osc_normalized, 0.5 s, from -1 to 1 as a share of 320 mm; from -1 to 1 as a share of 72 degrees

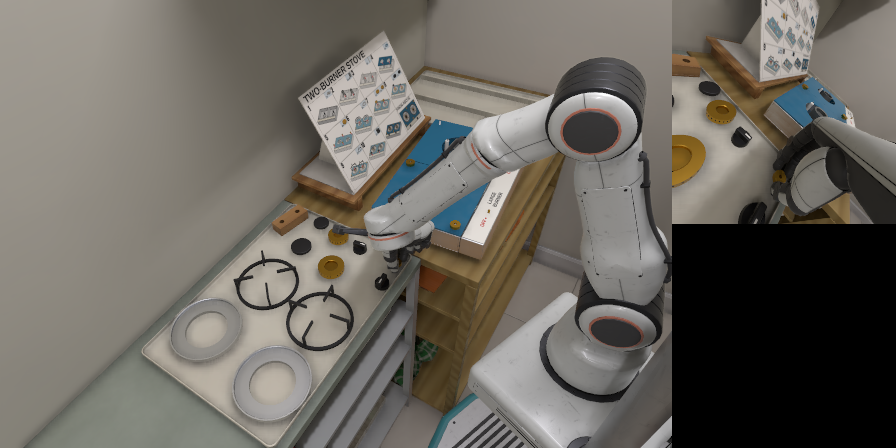R 506 87 26, 0 0 -100, 57 -82 0, 16, tips 21 48 177, 34 85 179, 8 85 178, -14 57 86, -30 57 78. Base. Camera -77 595 942, 60 -36 -71, -58 -81 -8

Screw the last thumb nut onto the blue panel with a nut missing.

[0.000, 0.001, 0.023, 0.000, 0.000, 0.000, 0.98, 0.000, 0.000, 0.000, 0.000, 0.000, 0.000, 0.000, 0.000, 0.000, -0.003, 0.004, -0.014, -0.003, 0.004, -0.010, 0.000, 0.000, 0.000]
